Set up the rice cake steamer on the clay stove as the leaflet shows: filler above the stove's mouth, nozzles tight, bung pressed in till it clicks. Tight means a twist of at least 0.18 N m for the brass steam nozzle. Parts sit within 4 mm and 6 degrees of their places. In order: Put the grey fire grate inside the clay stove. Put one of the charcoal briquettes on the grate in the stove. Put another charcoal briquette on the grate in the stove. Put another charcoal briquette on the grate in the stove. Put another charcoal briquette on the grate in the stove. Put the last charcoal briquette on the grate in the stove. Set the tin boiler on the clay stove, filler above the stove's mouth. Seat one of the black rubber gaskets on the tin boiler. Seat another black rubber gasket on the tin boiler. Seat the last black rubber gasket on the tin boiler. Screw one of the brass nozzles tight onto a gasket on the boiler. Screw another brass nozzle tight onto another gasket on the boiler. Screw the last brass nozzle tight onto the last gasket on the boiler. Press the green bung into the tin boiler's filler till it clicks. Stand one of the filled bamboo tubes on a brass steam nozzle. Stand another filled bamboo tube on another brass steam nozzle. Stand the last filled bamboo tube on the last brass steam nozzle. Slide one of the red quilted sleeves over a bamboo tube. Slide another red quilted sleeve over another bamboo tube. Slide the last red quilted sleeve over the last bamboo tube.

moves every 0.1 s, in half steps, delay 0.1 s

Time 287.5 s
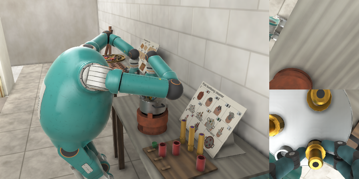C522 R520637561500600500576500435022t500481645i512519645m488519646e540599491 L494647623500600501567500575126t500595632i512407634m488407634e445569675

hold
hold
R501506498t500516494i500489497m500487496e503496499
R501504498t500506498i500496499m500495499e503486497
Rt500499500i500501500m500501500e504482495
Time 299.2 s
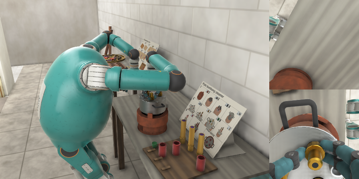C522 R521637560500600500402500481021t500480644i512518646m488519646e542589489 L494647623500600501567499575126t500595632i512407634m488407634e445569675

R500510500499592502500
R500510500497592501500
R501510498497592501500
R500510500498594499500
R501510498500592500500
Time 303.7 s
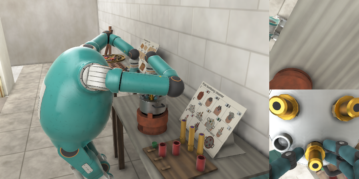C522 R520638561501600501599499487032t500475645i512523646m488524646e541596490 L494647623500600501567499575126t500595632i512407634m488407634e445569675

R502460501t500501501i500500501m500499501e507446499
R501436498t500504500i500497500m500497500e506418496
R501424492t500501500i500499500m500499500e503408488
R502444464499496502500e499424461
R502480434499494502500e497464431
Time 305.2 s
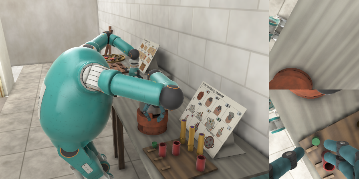C522 R522655520499600500600501498031t500476645i512523646m488523646e532590447 L494647623500600501567500575126t500595632i512407634m488407634e445569675

R500584463500494500500
R499576476500496500500
R501562487500496500500
R501546494
R499526497
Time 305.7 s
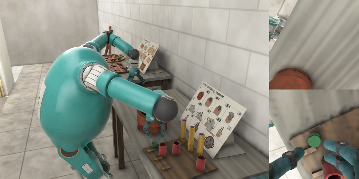C522 R522674513499600500600501503031t500476645i512523646m488523646e526598440 L494647623500600501567499575126t500595632i512407634m488407634e445569675

R500510500
hold
hold
R499518502500498500500
R500536504501496498500
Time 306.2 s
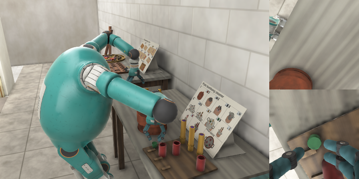C522 R522677513500600500600500503031t500476645i512523646m488523646e525600440 L494647623500600501567499575126t500595632i512407634m488407634e445569675

R500540504
R499534502500500500500
R500520500
hold
hold
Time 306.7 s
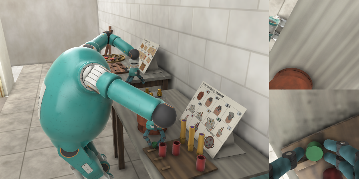C522 R522685513500600500600500504031t500476645i512523646m488523646e525606441 L494647623500600501567499575126t500595632i512407634m488407634e445569675

Rt500503500i500497500m500497500
Rt500504500i500496500m500496500
Ri500496500
Rt500504500i500496500m500496500
Rt500504500i500496500m500496500
Rt500499500i500496500m500496500
Rt500502499i500498499m500498499
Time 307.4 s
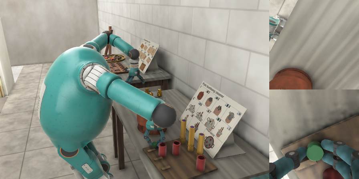C522 R522685513500600500600500504022t500480645i512519647m488519647e525605441 L494647623500600501567500575126t500595632i512407634m488407634e445569675

Rt500509497i500494498m500494498
Rt500516494i500491496m500491496
Rt500516493i500490496m500490496
Rt500515494i500489496m500488496
hold
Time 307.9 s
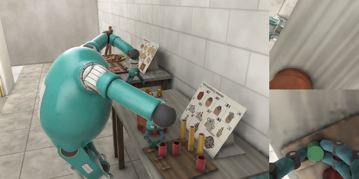C522 R522685513500600500600500504019t500482644i512518646m488518646e525605441 L494647623500600501567500575126t500595632i512407634m488407634e445569675

hold
R500480500
R500456500e506468496
R500434500500496500500
R500422500500494500500
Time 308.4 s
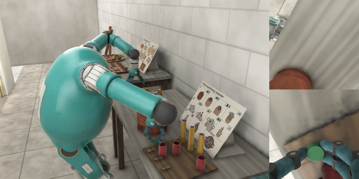C522 R522679513500600500600500505019t500482644i512518646m488518646e525602441 L494647623500600501567499575126t500595632i512407634m488407634e445569675

R500410500500494500500
R501402503500492500500
R499400508498492499500
R496402516498492499500
R493406527499492502500
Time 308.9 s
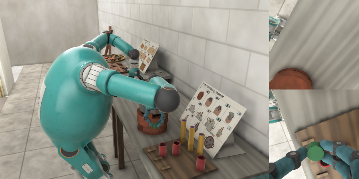C522 R522653514501600500599499511019t500482644i512518646m488518646e527589440 L494647623500600501567500575126t500595632i512407634m488407634e445569675

R490412539499492502500e528458542
R486422557500492500500
R483432571500492500500
R479446580500492500500
R478458588500492500500
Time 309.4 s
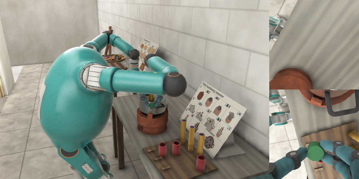C522 R518632529501600500598499519019t500482644i512518646m488518646e535579453 L494647623500600501567499575126t500595632i512407634m488407634e445569675

R476466592500492500500
R475472594500492500500
R474476596500490500500
R473480593502490501500
R477496584502492501500
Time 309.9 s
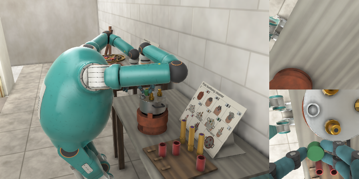C522 R511623554501600499596499527019t500482644i512518646m488518646e542576484 L494647623500600501567499575126t500595632i512407634m488407634e445569675

R482514568500494500500
R488528545500496500500
R493532521502496501500
R499520506
R500508500
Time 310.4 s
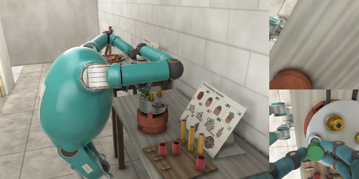C522 R508628567500600499595500532019t500482644i512518646m488518646e541578500 L494647623500600501567500575126t500595632i512407634m488407634e445569675

hold
hold
R500504500501500498500t500518493i500486495m500485494
R500508500t500528485i500477490m500476489
R500512500501500498500t500533482i500473488m500472487
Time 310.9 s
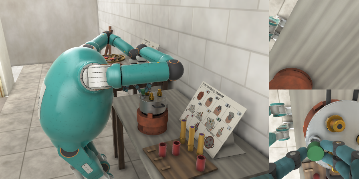C522 R508629567501600500595499532018t500482644i512517646m488518646e541579500 L494647623500600501567500575126t500595632i512407634m488407634e445569675

R500512500t500532481i500473487
R499510502
R499506502m500472487
R500508500
R500510500
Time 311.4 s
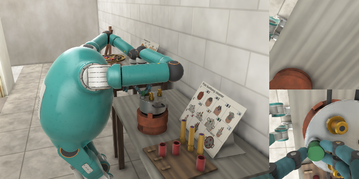C522 R508632567502600500595498532017t500483644i512517646m488518646e541581500 L494647623500600501567500575126t500595632i512407634m488407634e445569675

R500510500
R500512500
R500512500
R500514500
R500514500498500499500
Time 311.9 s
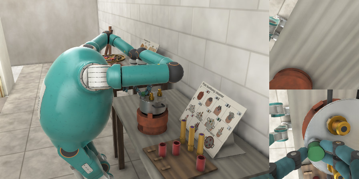C522 R508634567502600501595498532017t500483644i512517646m488518646e541582500 L494647623500600501567500575126t500595632i512407634m488407634e445569675

R500518500
R500520500
R500520500
R500514500
hold
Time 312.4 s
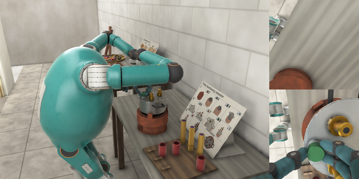C522 R508635567503600500595497532017t500483644i512517645m488518646e541583500 L494647623500600501567500575126t500595632i512407634m488407634e445569675

hold
R500508500
R500502500
R500498500
R500496500
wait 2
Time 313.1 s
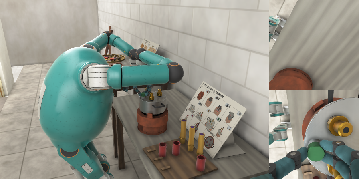C522 R508635567502600500595498532017t500483644i512517646m488518646e541583500 L494647623500600501567500575126t500595632i512407634m488407634e445569675

Rt500517493i500486495m500486495
Rt500499500i500499500m500499500
Rt500499500i500501500m500501500
Rt500498500i500502500m500502500
Rt500497500i500503500m500503500
Ri500503500m500503500
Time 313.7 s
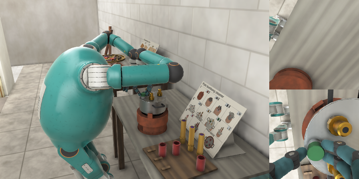C522 R508635567502600500595498532023t500480644i512520646m488520647e541582500 L494647623500600501567499575126t500595632i512407634m488407634e445569675

Ri500503499m500503499
hold
Rt500498500i500502500m500502500
Rt500497501i500502501
R500488500t500500501i500500501m500500501
R500466500t500505499i500497499m500496499
R513450490t500501500i500499500m500499500
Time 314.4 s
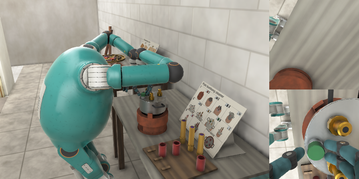C522 R508634567502600500595498532031t500476645i512524646m488524646e541582500 L494647623500600501567500575126t500595632i512407634m488407634e445569675

R533446473t500498500
R556460456
R573486442
R582508435499502502500e501504407
R585518432e494506406
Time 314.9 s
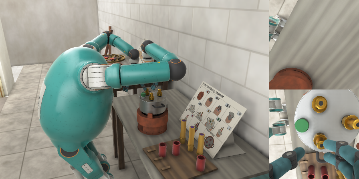C522 R518623558502600500595498532030t500476645i512523646m488523646e542576488 L494647623500600501567500575126t500595632i512407634m488407634e445569675

R583520433
R583522433
R583522433499502502500
R583524433
R581532437
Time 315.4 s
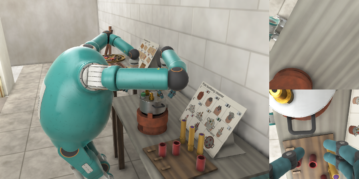C522 R541628540500600500595500531030t500476645i512523646m488523646e539579465 L494647623500600501567500575126t500595632i512407634m488407634e445569675

R575544441500500500500
R562558450
R546568463
R528566479500502500500
R513554490
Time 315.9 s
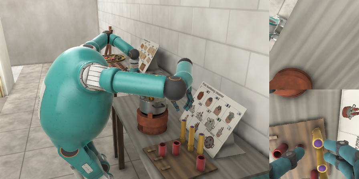C522 R560641526499600500595500530030t500476645i512523646m488523646e535585455 L494647623500600501567500575126t500595632i512407634m488407634e445569675

R503536497e499510497
hold
R500502500
hold
hold
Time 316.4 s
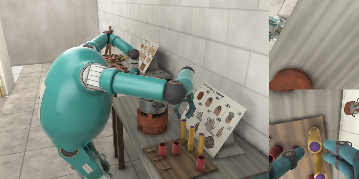C522 R561650524500600500596500529030t500476645i512523646m488523646e535588454 L494647623500600501567499575126t500595632i512407634m488407634e445569675

R501512498
R502524496500498500500
R501532498
R500532500
R500526500
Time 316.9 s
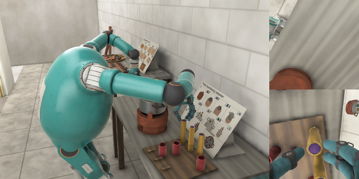C522 R562654524500600500595500530030t500476645i512523646m488523646e535590454 L494647623500600501567500575126t500595632i512407634m488407634e445569675

R500518500
R500510500
hold
hold
Rt500503500i500496500m500497500
Rt500504500m500496500
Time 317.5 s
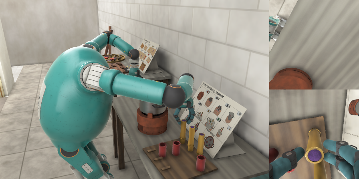C522 R562658524500600500595500530030t500476645i512523646m488523646e535592454 L494647623500600501567500575126t500595632i512407634m488407634e445569675

Ri500496500
Rt500504500i500496500m500496500
Ri500496500m500496500
Rt500499500i500500501m500496500
Rt500502499i500498499m500499499
R500502500t500507498i500495498m500497499
Rt500508498m500497499
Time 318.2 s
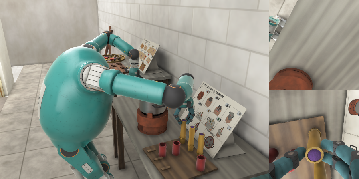C522 R562658524500600500595500530022t500479645i512518647m488518647e535592454 L494647623500600501567500575126t500595632i512407634m488407634e445569675

Rt500506498i500496499
Rt500506498i500495499m500495499
Ri500495498m500495498
Rt500507498i500494498m500494498
R500496500
R500478500t500508497i500494498
R502454501
R502430501
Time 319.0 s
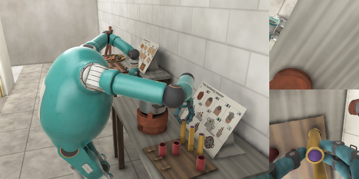C522 R562657524500600500595500530020t500481645i512517646m488518646e535591454 L494647623500600501567500575126t500595632i512407634m488407634e445569675

R499412502t500509497i500493498m500493498
R496400505t500510497i500492498
R493396510e505448513
R488398523m500492498
R482402536
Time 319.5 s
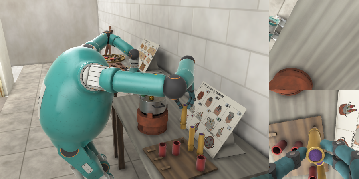C522 R561633525500600500595500530019t500482645i512518647m488518646e535580454 L494647623500600501567499575126t500595632i512407634m488407634e445569675

R472412551
R465420561498498499500e514460558
R461432572e511446566
R457444580e509448571
R453454584e506460577
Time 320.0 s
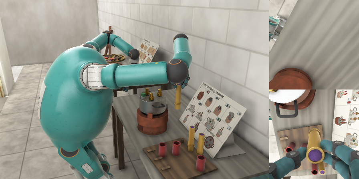C522 R553610539500600500595500531019t500482645i512517647m488518647e539568467 L494647623500600501567499575126t500595632i512407634m488407634e445569675

R452458586e499454578
R452458588e494454580
R452462586e493466584
R455468581502498501500e490476579
R459474570
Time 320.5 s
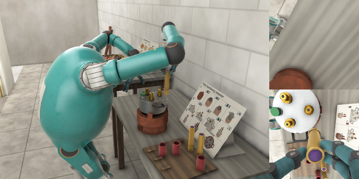C522 R540598562500600499595500531019t500481645i512517647m488518647e538557490 L494647623500600501567500575126t500595632i512407634m488407634e445569675

R468486554
R480502537
R492506518
R498502506
hold
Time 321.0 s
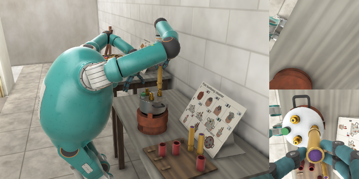C522 R533596575500600500595500532019t500481645i512517647m488518647e536555502 L494647623500600501567500575126t500595632i512407634m488407634e445569675

hold
R501502498
R501506498499500497500
R499508497
R499510497
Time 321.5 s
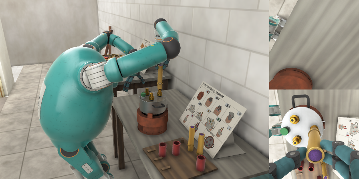C522 R533596575501600500595499532019t500481645i512517647m488518647e536555502 L494647623500600501567500575126t500595632i512407634m488407634e445569675

R501510498
R500512500
R499512502
R500512500
R500510500
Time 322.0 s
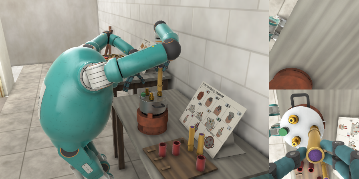C522 R533600575501600500595499532019t500481645i512517647m488518647e537556502 L494647623500600501567500575126t500595632i512407634m488407634e445569675

R500510500
R500510500
R500512500
R500512500
R500510500
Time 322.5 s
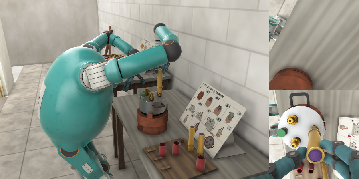C522 R533603575501600500595499532019t500481645i512517647m488518647e537558501 L494647623500600501567500575126t500595632i512407634m488407634e445569675

R500508500
hold
R500500500
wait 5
Rt500509497i500493498m500492497
Rt500504499i500497499m500496499
Rt500499500i500501500m500501500
Rt500498500i500502500m500502500
Rt500497500i500503500m500503500
Rt500497500i500503500m500503500
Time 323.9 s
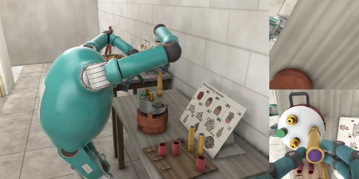C522 R533604575501600500595499532022t500480645i512519647m488519647e538559501 L494647623500600501567500575126t500595632i512407634m488407634e445569675

hold
Rt500499500i500502500m500502500
hold
R500486500
R500466500t500499500
R507456488i500501500m500501500
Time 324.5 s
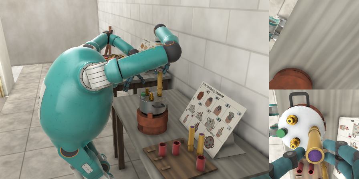C522 R533603575501600500595499532029t500477645i512522647m488522647e537558501 L494647623500600501567500575126t500595632i512407634m488407634e445569675

R519460467e497476471
R528488445e500476444
R536526431e505496426
R540552426
R540558426500502500500
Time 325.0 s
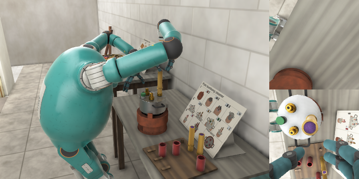C522 R539598565501600500595499532030t500476645i512523647m488523647e537554491 L494647623500600501567500575126t500595632i512407634m488407634e445569675

R538562427
R538562427
R539562428
R539562428
R538560427
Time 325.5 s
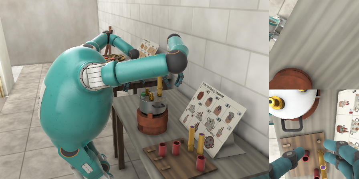C522 R549614545501600500595499531030t500476645i512523647m488523647e538563471 L494647623500600501567500575126t500595632i512407634m488407634e445569675

R538560427
R538560427500502500500
R539560428
R539560428
R538562427499500502500
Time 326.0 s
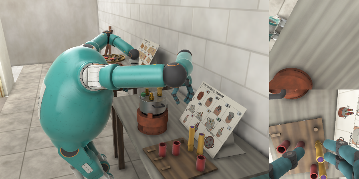C522 R560631525501600500595499530030t500476645i512523647m488523647e534571454 L494647623500600501567500575126t500595632i512407634m488407634e445569675

R535558434
R531552443
R522546457
R514540471
R509526484
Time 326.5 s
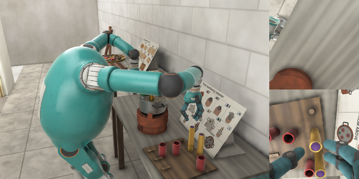C522 R568646509500600500595500530030t500476645i512523647m488523647e530577445 L494647623500600501567500575126t500595632i512407634m488407634e445569675

hold
R500502500
hold
hold
R499508502500502500500
R497520501
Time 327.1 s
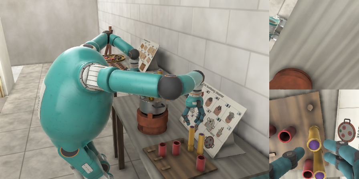C522 R570649507500600500595500530030t500476645i512523647m488523647e530578444 L494647623500600501567500575126t500595632i512407634m488407634e445569675

R498530499
R500532500
R500530500
R500524500
R500514500e503500503
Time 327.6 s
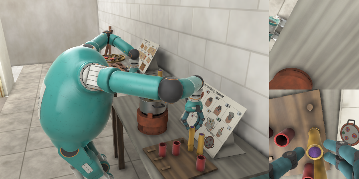C522 R569656507500600500596500529030t500476645i512523647m488523647e530582445 L494647623500600501567500575126t500595632i512407634m488407634e445569675

hold
R500500500
Rt500501500i500498500m500499500
Rt500505500i500494500m500495500
hold
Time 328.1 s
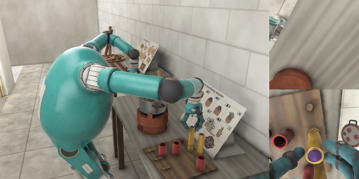C522 R569658507500600500596500529030t500476645i512523647m488523647e531582445 L494647623500600501567499575126t500595632i512407634m488407634e445569675

Rt500505500i500494500m500495500
Rt500501500i500494500m500495500
Ri500498499m500499499
Rt500506498i500496498m500497498
Rt500511496i500494497m500495498
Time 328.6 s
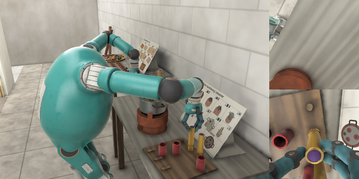C522 R569658507500600500596500529022t500479646i512517647m488518647e531582445 L494647623500600501567500575126t500595632i512407634m488407634e445569675

Rt500513496i500492497m500492498
Rt500511496
Ri500491497
Rm500492497
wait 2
R500486500
R500464500
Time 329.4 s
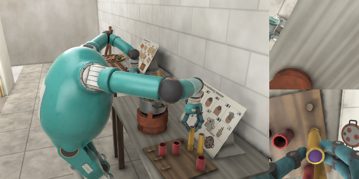C522 R569658507500600500596500529019t500482645i512517647m488518646e531582445 L494647623500600501567500575126t500595632i512407634m488407634e445569675

R500438500
R500420500
R498404504
R494398508
R488398519e499456508
